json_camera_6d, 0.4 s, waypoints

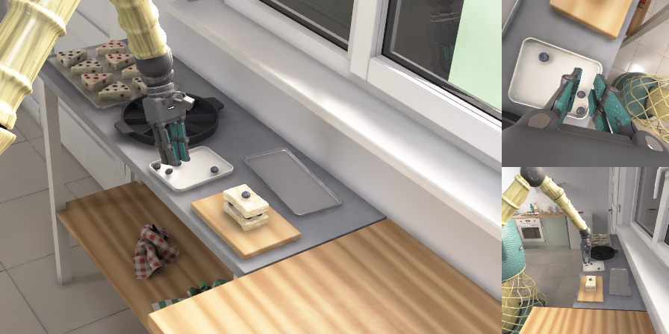R -178 -27 1956, 18 94 28, -76 31 -57, 23. Base. Camera 1105, 5 -84 -54
{"arm": {"position": [-0.178, -0.027, 1.956], "rotation": [0.628, 0.108, -0.771, -0.757, 0.315, -0.572], "gripper": 0.023}, "base": [0.000, 0.000, 0.000]}

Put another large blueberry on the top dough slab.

{"arm": {"position": [-0.184, -0.020, 1.968], "rotation": [0.594, 0.130, -0.794, -0.788, 0.292, -0.542], "gripper": 0.023}, "base": [0.000, 0.000, 0.000]}
